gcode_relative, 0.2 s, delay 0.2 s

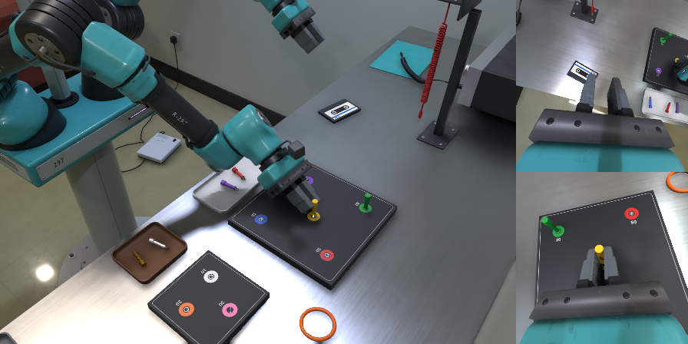R 820 -11 895, 82 -9 -56, -10 -99 1, 11. L 628 317 1057, 75 5 -66, 6 -100 1, 23. Camera 1122 -577 1543, -45 60 -66, 81 59 -2

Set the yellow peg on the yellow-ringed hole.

T1 G91 G1 X0.8 Y2.5 Z-0.2 A0.0 B0.1 C-7.0 S0.4
T2 G91 G1 X-0.1 Y0.2 Z0.0
